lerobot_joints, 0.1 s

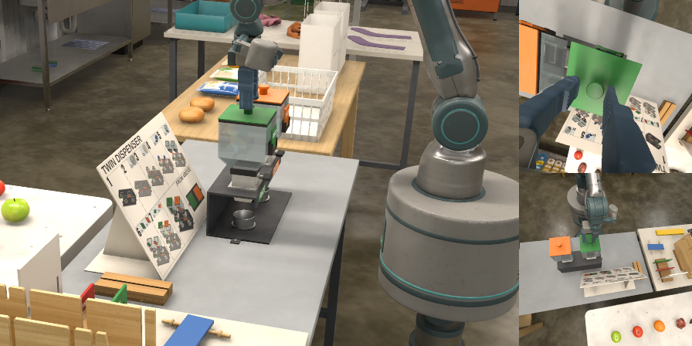R joints -12 17 102 -6 61 5, 530 82 348, 1 -9 -100, -18 98 -9, 42. Torso joints 203. Base. Camera -145 1697 888, 34 -86 -38, -92 -38 4
{"j1.pos": -12.0, "j2.pos": 17.3, "j3.pos": 102.0, "j4.pos": -6.1, "j5.pos": 61.2, "j6.pos": 4.6, "grip.pos": 47, "t1.pos": 203.4, "forward.pos": 0.0, "left.pos": 0.0, "turn_left.pos": 0.0}

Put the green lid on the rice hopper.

{"j1.pos": -12.2, "j2.pos": 14.3, "j3.pos": 101.3, "j4.pos": -5.9, "j5.pos": 64.9, "j6.pos": 4.4, "grip.pos": 47, "t1.pos": 203.4, "forward.pos": 0.1, "left.pos": -0.2, "turn_left.pos": 0.0}
